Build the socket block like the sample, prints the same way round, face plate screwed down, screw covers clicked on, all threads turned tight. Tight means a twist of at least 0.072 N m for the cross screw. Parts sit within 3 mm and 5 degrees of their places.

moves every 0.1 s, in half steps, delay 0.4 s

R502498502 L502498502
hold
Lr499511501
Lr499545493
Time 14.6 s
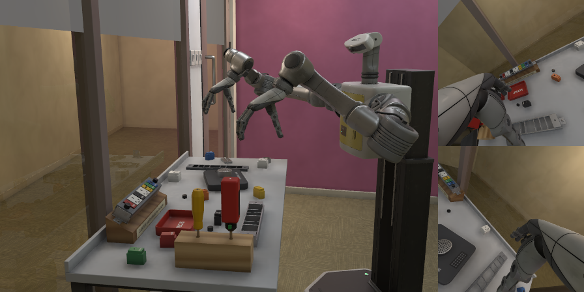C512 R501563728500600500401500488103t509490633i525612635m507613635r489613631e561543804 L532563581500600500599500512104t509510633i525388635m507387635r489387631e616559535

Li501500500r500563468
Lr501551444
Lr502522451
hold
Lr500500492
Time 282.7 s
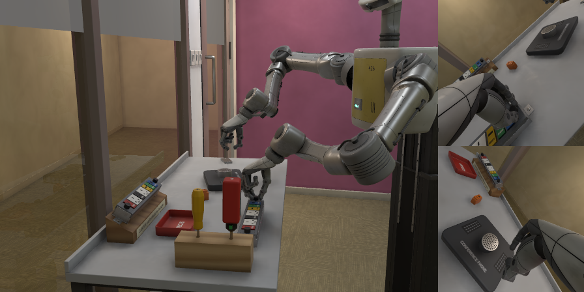C512 R512599694495599513406500466008t517533622i519568624m507547580r489543571e578509766 L530618597500600500593500463010t516462634i525436635m506436635r489453560e589564505

hold
Lt500503499i500497499m500497500
Lt499506500i500495500m500493500r500501503
Li500495500r500501505
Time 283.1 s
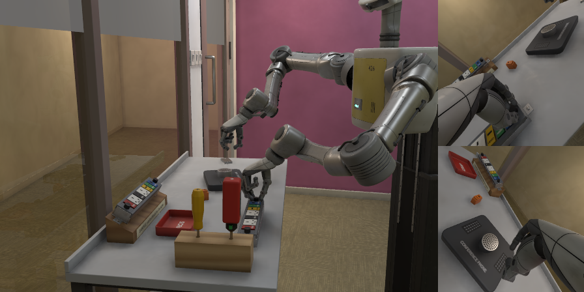C512 R512599694495599513406500466008t517533622i519568624m507547580r489543571e578509766 L530619597500600500593500463013t516464634i525435636m506435635r489453560e590565505

Lr500501506
Lr500501506
L502498498r500501505
Lm500501500r500502504
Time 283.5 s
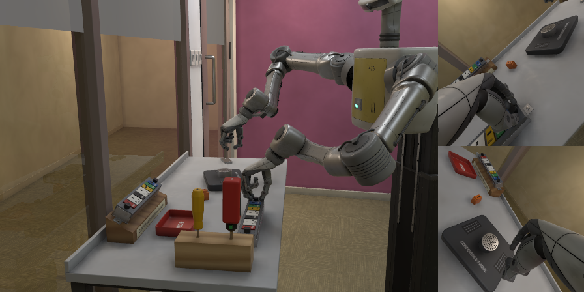C512 R512599694495599513406500466008t517533622i519568624m507547580r489543571e578510766 L530619597500600500593500463022t516468634i525431635m506430635r489454562e590565505

hold
hold
L498484500
L494472503
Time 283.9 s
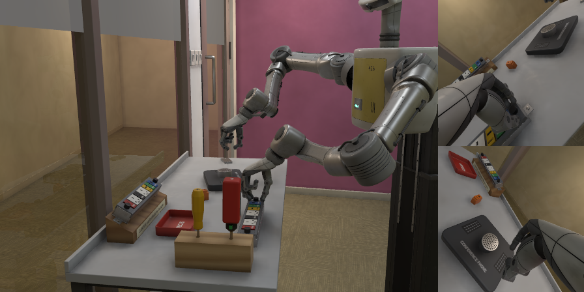C512 R512599694495599513406500466008t517533622i519568624m507547580r489543571e578510766 L530619597500600500593500463026t515470634i525429635m506428635r489456570e590565505

L481478508
L473492511
L479504508
L490510503
L498514498500500500500
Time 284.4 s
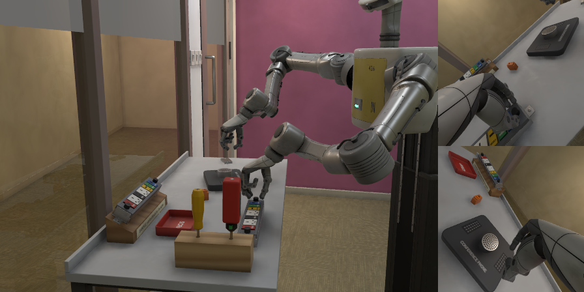C512 R512599694495599513406500466008t517533622i519568624m507547580r489543571e578509766 L529616597500600500593500463026t515470634i525429635m506429635r489457571e589564505

L502522498e500504502
L502528496e504508502
L500532496
L500534496t500497500
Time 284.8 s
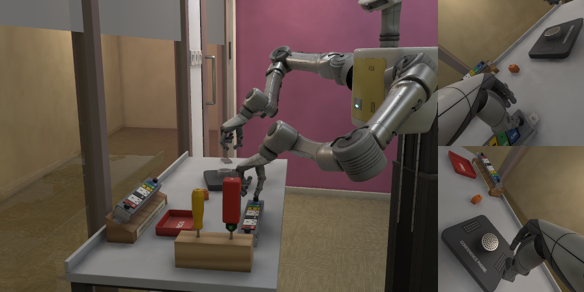C512 R512599694495599513406500466008t517533622i519568624m507547580r489543571e578509766 L525616599500600500593500463027t515471634i525429635m506429635r489457571e586563508

L497534494t500497501
Lt501496501
Lt501494501
L505532493
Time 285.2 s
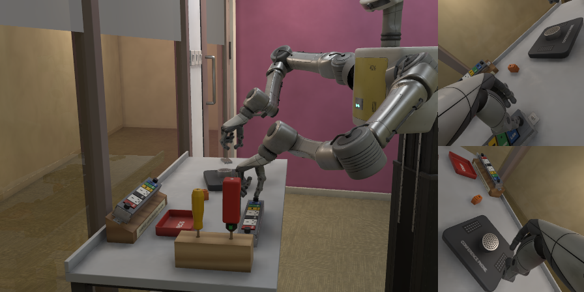C512 R513599694495599513406500466008t517533622i519568624m507547580r489543571e577510766 L525616599500600500593499462028t515472634i525429635m506429635r489457571e585562508

L509530493t501492500
L508516495
L506500495t501494499
L513494493
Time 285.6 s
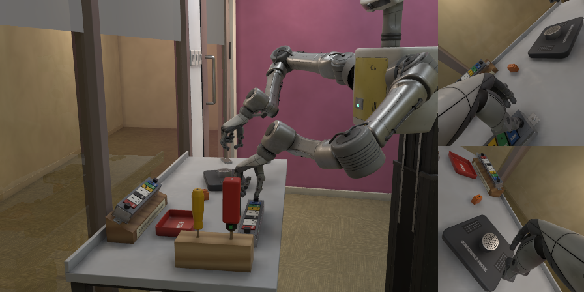C512 R513599694495599513406500466008t517533622i519568624m507547580r489543571e577510766 L524616599502600499593498462029t514474635i525429635m506429635r489457571e584562509

L525492487
L531496487t500502500
L525506491t499504500
L514516495
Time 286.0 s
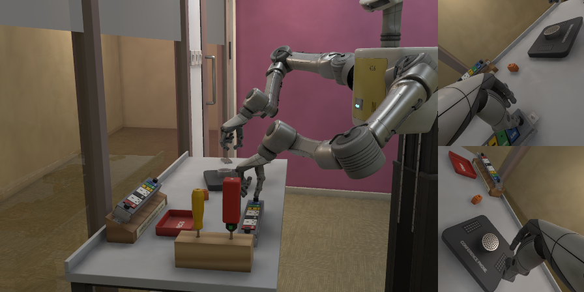C512 R512600694495599513406500466008t517533622i519568624m507547580r489543571e577510766 L525616599502600499593498462025t515470635i525429635m506429635r489457571e584562508

L506520497
L502512498
L502504498
hold
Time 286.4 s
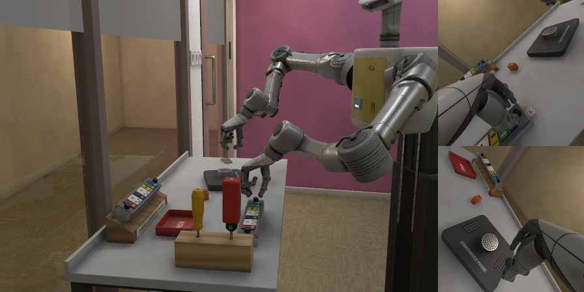C512 R513599694495599513406500466008t517533622i519568624m507547580r489543571e578509766 L529616597500600500593500463024t515468634i525429635m506429635r489457571e588563505

Lt500497500i500502500m500503500
Lt501494500i500506500m500506500
Lt501491500i500509500m500504500
Lt501497500i500504500m500504500
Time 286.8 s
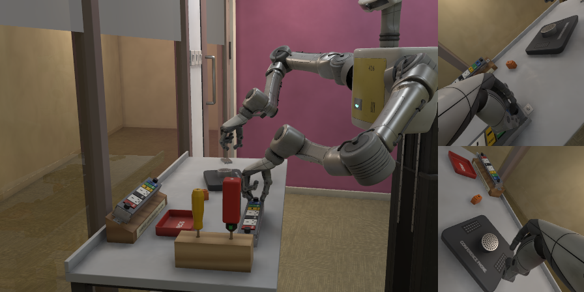C512 R512599694495599513406500466008t517533622i519568624m507547580r489543571e578509766 L530619596500600500593500463026t515470634i525429635m506429635r489457571e590565505

Lt500497500i500502500m500504500
Lt500502500i500499500m500504500
Lt500497499i500503499m500500499
Lt501492498i499505499m500501499r500500497
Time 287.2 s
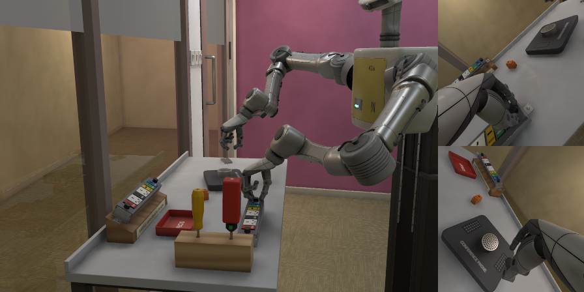C512 R512599694495599513406500466008t517533622i519568624m507547580r489543571e578509766 L530619596500600500593500463015t516465634i525434635m506433635r489457571e590565505

Lt500494499i499504499
Lt500496499r500500497
Lt500496499m500502499r500500497
Lt500494499i500504499m500503499r500500497
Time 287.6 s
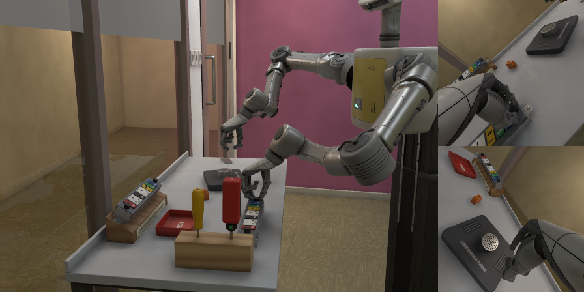C512 R512599694495599513406500466008t517533622i519568624m507547580r489543571e578509766 L530619596500600500593500463012t516463634i526435635m506435635r489457570e590565505

Lt500494498r500500497
Lt500493498i499505499m500503499r500499497
L502496500t500493498
L502494500t500493498m500504499r500499498
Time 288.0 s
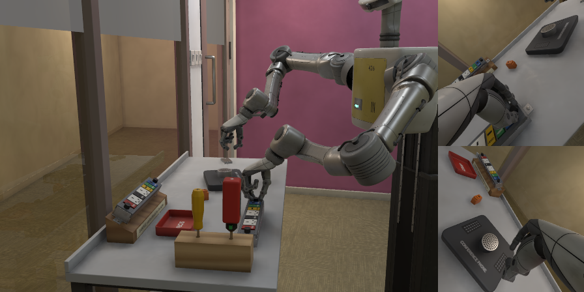C512 R512599694495599513406500466008t517533622i519568624m507547580r489543571e578509766 L530619596500600500593500463012t516463634i525436635m506435635r489457566e590565505

L502492500t500493498i499505498r500499498
L502492498t500492498
L502492498t500491497i499505498r500499499
L502492500t500490497i499506498m500504498r500499499
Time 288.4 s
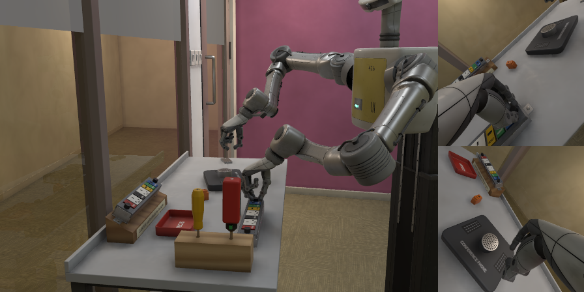C512 R512599694495599513406500466008t517533622i519568624m507547580r489543571e578509766 L530618596500600500593500463011t516463634i526436636m506436635r489456563e590565505

Lt500489497
Lt500495499i500504499m500502499
L502500498t500498499i500501500r500500501
Lt500497499i500501500
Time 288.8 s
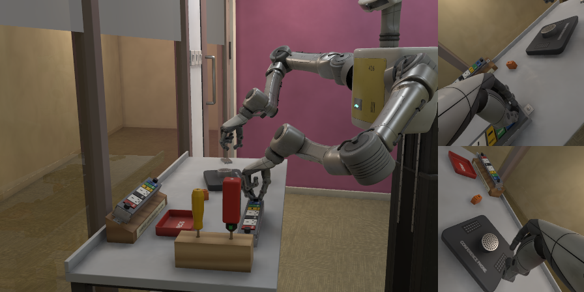C512 R512599694495599513406500466008t517533622i519568624m507547580r489543571e578509766 L530618596500600500593500463010t517462634i526436635m506436635r489454561e590565505

Lt499499499i499500500m500501499r500501502
Lt499504501i500495501m500497500r500502505
Lt498511502i501490501m500493501r500501506
Lt498513502i501489501m500492501r500501506
Lt498512501r500501506
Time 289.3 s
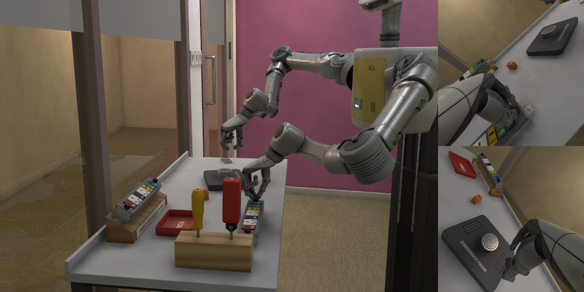C512 R512599694495599513406500466008t517533622i519568624m507547580r489543571e578509766 L530617597500600500593500463002t517457633i525440634m507437635r489454561e589564505

Lt499505500r500501504
Lt500501500m500499500
hold
L504486500t500502500i500497500m500497500
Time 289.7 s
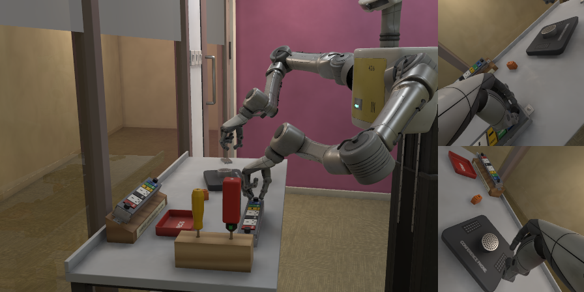C512 R512599694495599513406500466008t517533622i519568624m507547580r489543571e578509766 L530617596500600500593500463022t515468634i526430635m507430635r489456569e589564505

L506462499t499505500i500494500m500494500e487476493
L514438501t499506500i500494500m500494500e483462490
L524420503m500496500e483456488
L533410505e483454490
